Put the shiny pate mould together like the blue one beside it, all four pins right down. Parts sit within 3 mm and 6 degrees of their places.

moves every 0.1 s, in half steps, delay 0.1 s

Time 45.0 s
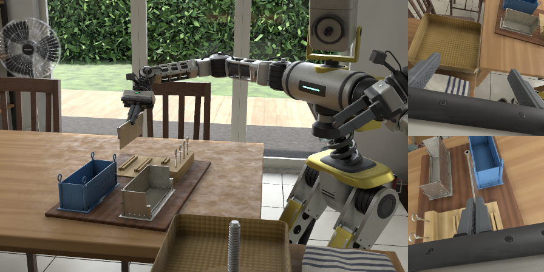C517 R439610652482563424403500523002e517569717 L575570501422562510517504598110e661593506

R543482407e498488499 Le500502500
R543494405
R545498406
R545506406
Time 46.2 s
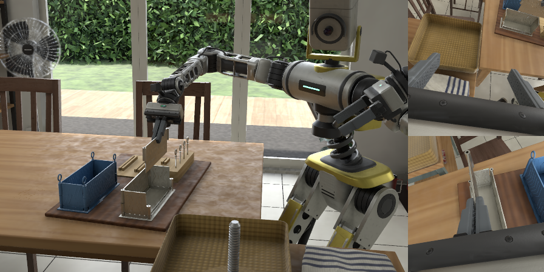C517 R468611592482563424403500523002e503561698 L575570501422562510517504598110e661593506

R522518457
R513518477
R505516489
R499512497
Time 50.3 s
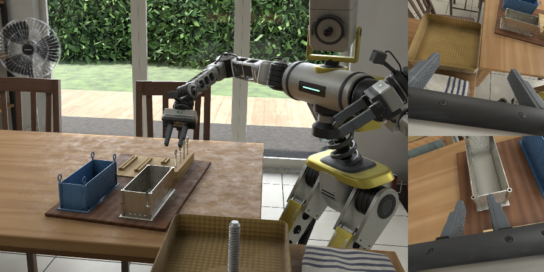C517 R478621628482564425403500523035e529572726 L575570501422562511517504598110e661593506

R519498608e597522547
R520500610503500499500e595524537
R521502609e589528526
R519502608
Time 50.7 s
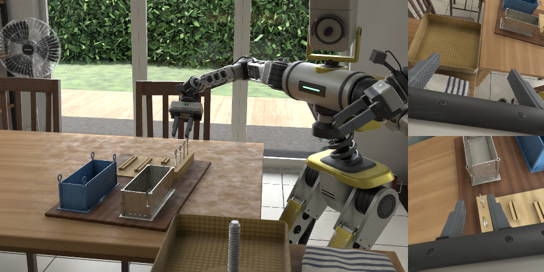C517 R482620651482565426403500523035e549577735 L575570501422562511517504598110e661593506

R519502608
R519500608503500499500
R519500603
R516504589e544514500
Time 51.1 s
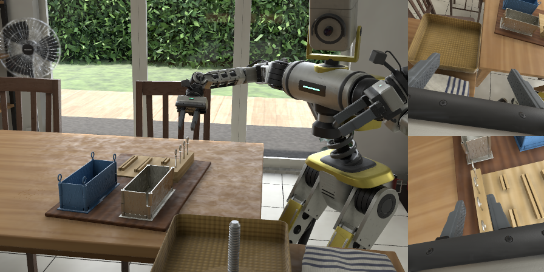C517 R486620673483565426403500523035e564580736 L575570501422562511517504598110e661593506

R512508569
R509510548
R505512528
R500514513503500499500
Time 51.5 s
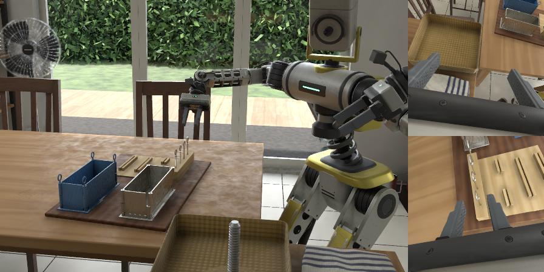C517 R489622685483565426403500523035e569582736 L575570501422562511517504598110e661593506

R498510504
R500504500
hold
hold
hold
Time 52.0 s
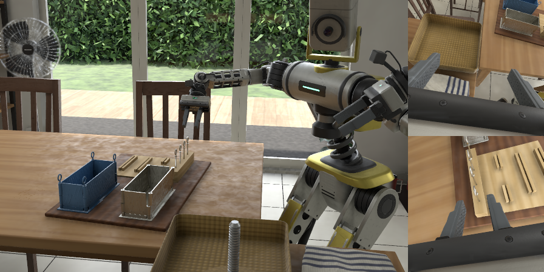C517 R488623685483566427403500523035e569582736 L575570501422562510517504598110e661593506

R500504496
R498508490500500500492
R497520477
R494530464497500501494
R494534460
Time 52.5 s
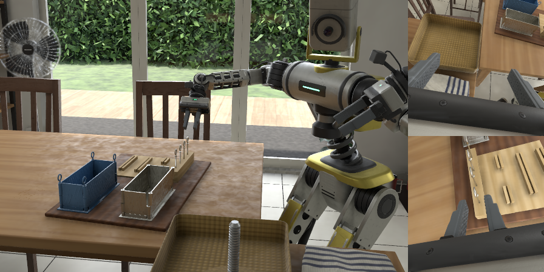C517 R488627682483566427403500523022e567582736 L575570501422562511517504598110e661593506

R493532462500500500497
R494524471500500500500
R495516482
R497508492
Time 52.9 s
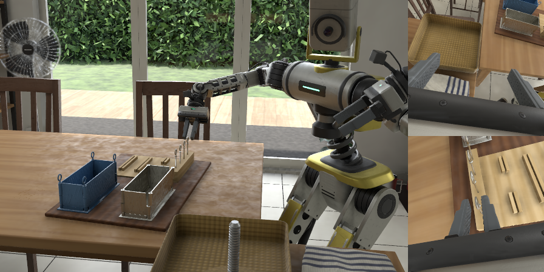C517 R487633674483565426403500522018e563582736 L575570501422562511517504598110e661593506

R499504497
R499502497
hold
R500500500
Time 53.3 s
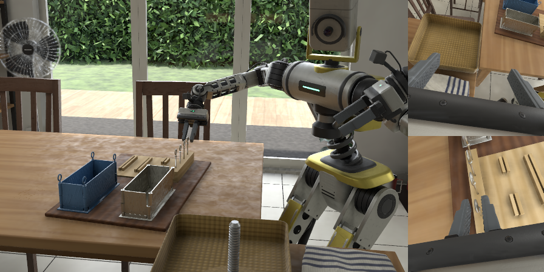C517 R486633674483565426403500523018e563582736 L575570501422562511517504598110e661593506

R502500501500500500481
hold
R500500500
hold
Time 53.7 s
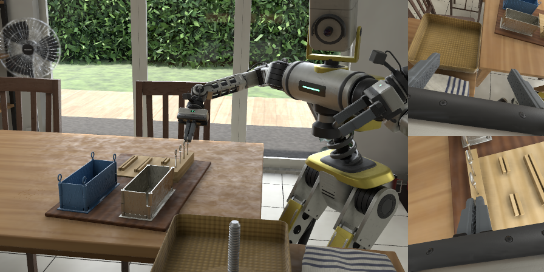C517 R487633674483565426403500523003e563582736 L575570501422562511517504598110e661593506

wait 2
R500494500e503506499
R500486500
R500464500
R500442500
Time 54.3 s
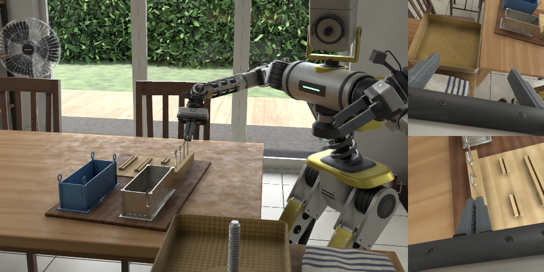C517 R487631674483565426403500523003e564582736 L575570501422562510517504598110e661593506

R501416498
R500402496e502494501
R498410479e491498500
R493426457
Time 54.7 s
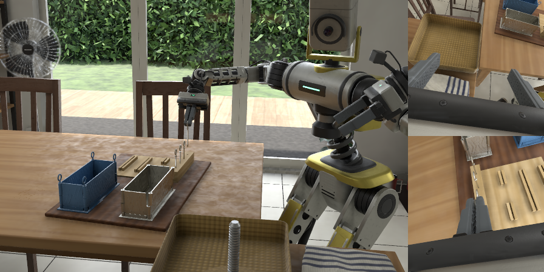C517 R486613673483565426403500523003e564580736 L575570501422562511517504598110e661593506

R488452426
R483474402
R483490393
R483498393
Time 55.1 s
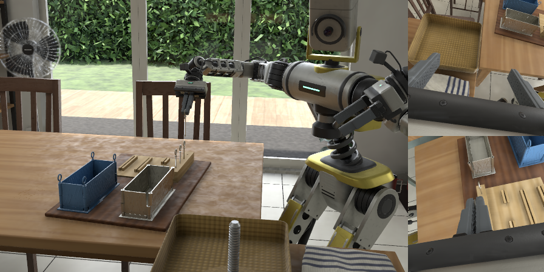C517 R484604656483565426403500522003e551576735 L575570501422562510517504598110e661593506

R481500392
R482500391
R482500391
R484500391497500501500
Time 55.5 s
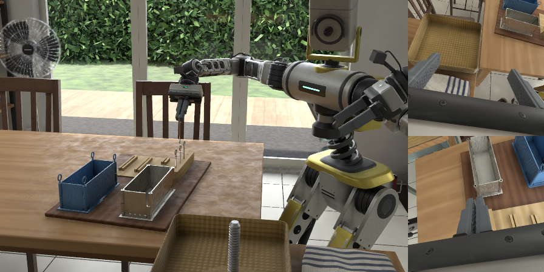C517 R480604632483565426403500522003e532571728 L575570501422562510517504598110e661593506

R483502393
R481502392e416480433
R481504392e419476423
R481504392
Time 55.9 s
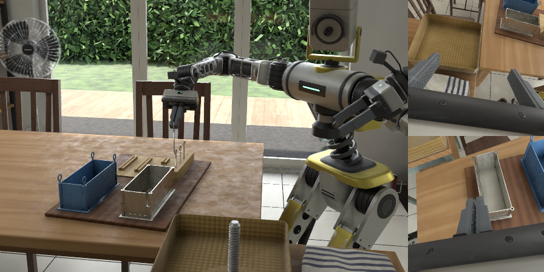C517 R477604609484565425402501522003e513567714 L575570501422562510517505598110e661593506

R481506392
R481506392
R481506392
R480506394499502502500
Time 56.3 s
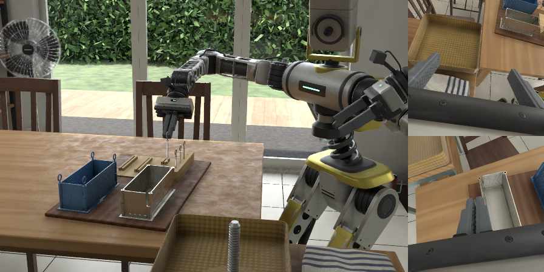C517 R473605585484565426402500522003e500564693 L575570501422562510517504598110e661593506

R481506397
R481506403e474494402
R483510422e484496420
R486514443
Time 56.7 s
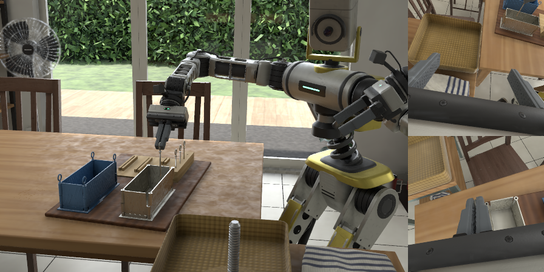C517 R470607564483564425403500522003e494563673 L575570501422562510517504598110e661593506

R491518467
R496518485
R497512497
hold
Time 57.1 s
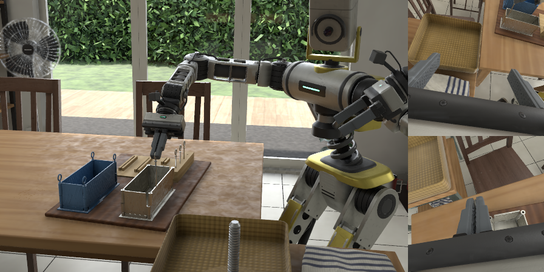C517 R469610557482564425403500523003e494565668 L575570501422562510517504598110e661593506

R499502502
hold
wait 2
R497500501
R493502501498500499500
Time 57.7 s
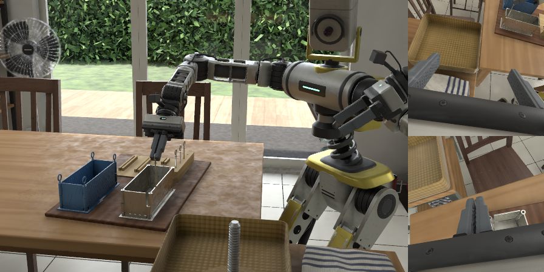C517 R469611557482564425403500523003e494565668 L575570501422562511517504598110e661593506

R490504502
R490504502
R490504502
R490504502
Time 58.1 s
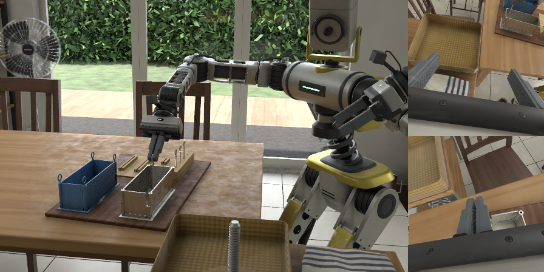C517 R466612558483564425403500523003e494566668 L575570501422562511517504598110e661593506

R490506502
R492508503
R495510502
R497510501
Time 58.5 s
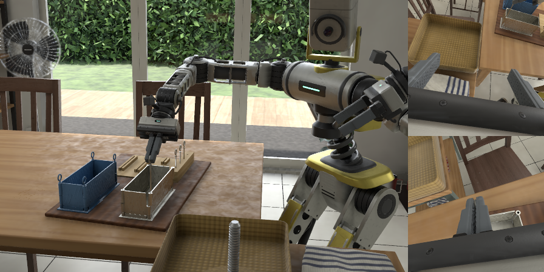C517 R465613558483564425403500523003e494567668 L575570501422562511517504598110e661593506

R500510500
R500512500
R500512500
R500512500
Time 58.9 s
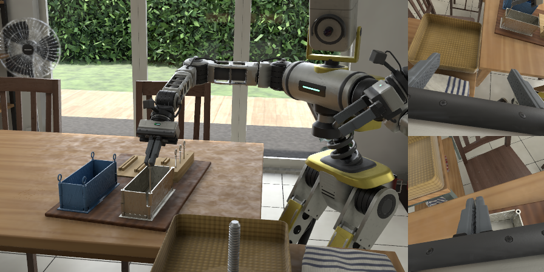C517 R465616558483564425403500523003e494568668 L575570501422562511517504598110e661593506

R498510499
R498512499
R498512499
R497510501
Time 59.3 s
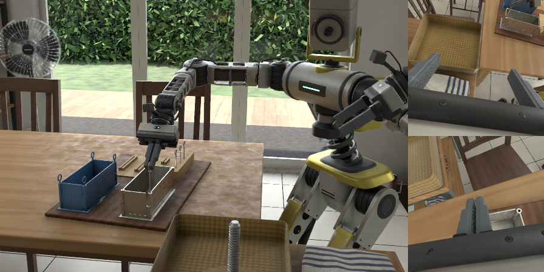C517 R464618558483564425403500523003e494570668 L575570501422562511517504598110e661593506

R497510501
R497510501
R498512499
R498512499
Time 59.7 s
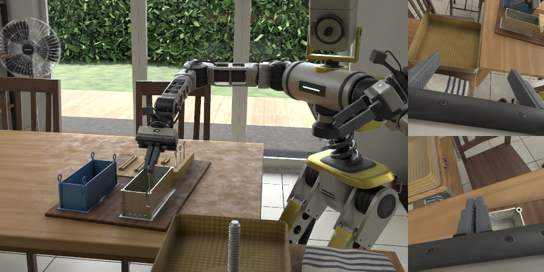C517 R464620558483564425403500523003e494571667 L575570501422562511517504598110e661593506

R498512499
R498510499
R498510499
R500510500
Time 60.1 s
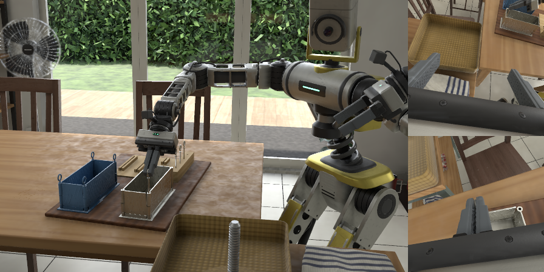C517 R464623558483564425403500523003e494572667 L575570501422562511517504598110e661593506

R500512500
R500512500
R499512502
R500510500
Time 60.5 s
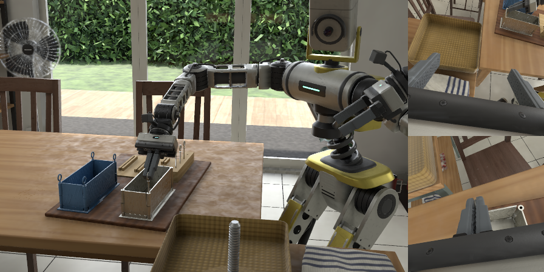C517 R464625558483564425403500523003e494573667 L575570501422562511517504598110e661593506

R500510500
R500510500
R500512500
R500512500
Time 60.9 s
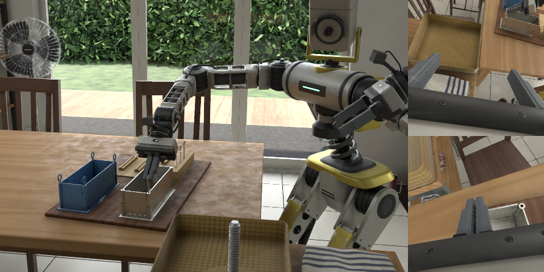C517 R463628558483564425403500523003e494575666 L575570501422562511517504598110e661593506

R502512501
R501512503
R500510500
R500510500
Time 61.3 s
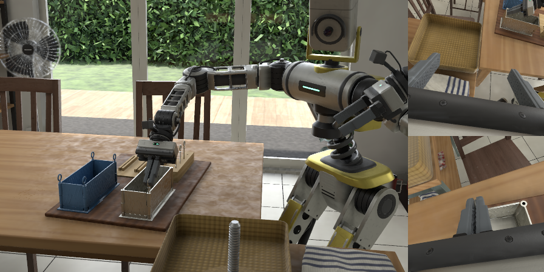C517 R464630558483564425403500523003e494576666 L575570501422562511517504598110e661593506

R500510500
R500512500
R500512500
R500512500
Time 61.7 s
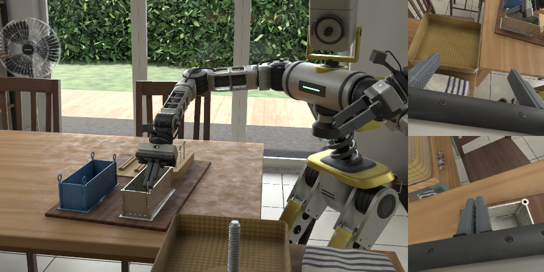C517 R464633558483564425403500523003e494577666 L575570501422562511517504598110e661593506

R500508500
R500504500
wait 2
R500504500500500500532
hold
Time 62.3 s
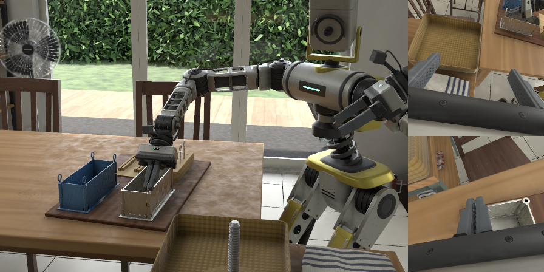C517 R464633558483564425403500523004e494578666 L575570501422562510517504598110e661593506

hold
hold
R499496502
R500494504
